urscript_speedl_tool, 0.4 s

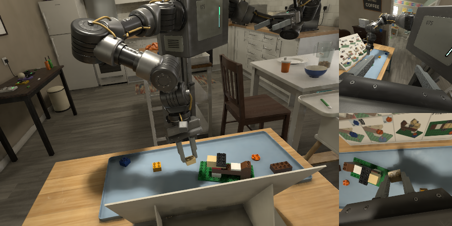R 18 447 551, 13 97 -20, -94 6 -32, 31. L 401 130 974, -94 22 -26, -25 6 97, 110. Camera 568, -5 46 89, 99 10 0

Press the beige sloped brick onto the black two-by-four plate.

speedl(in_tool([0.018, -0.075, -0.004, 0.18, -0.06, -0.67]), a=5) # right
rq_move(205) # right
speedl(in_tool([0.000, 0.000, 0.000, 0.00, 0.00, 0.00]), a=5) # left
rq_move(0) # left
